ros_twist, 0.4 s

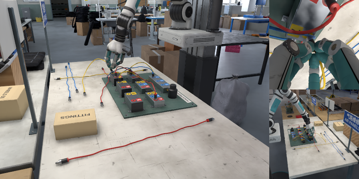R 555 118 100, 28 -14 -95, 85 -43 31, 7, tips 0 -12 147, 12 -4 147, 6 9 147, -7 9 147, -12 -4 148. Base. Camera 818 1245 437, -31 -87 -39, -94 34 0

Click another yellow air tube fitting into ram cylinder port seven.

twist: {linear: {x: -0.008, y: 0.003, z: 0.002}, angular: {x: 0.08, y: 0.16, z: 0.00}}
gripper: {position: 0.000}
thumb: {thumb_x: 0.000, thumb_y: 0.000, thumb_z: 0.000}
index: {index_x: 0.000, index_y: 0.000, index_z: 0.000}
middle: {middle_x: 0.000, middle_y: 0.000, middle_z: 0.000}
ring: {ring_x: 0.000, ring_y: -0.003, ring_z: -0.001}
little: {little_x: 0.000, little_y: 0.000, little_z: 0.000}
cmd_vel: {linear: {x: 0.000, y: 0.000}, angular: {z: 0.000}}
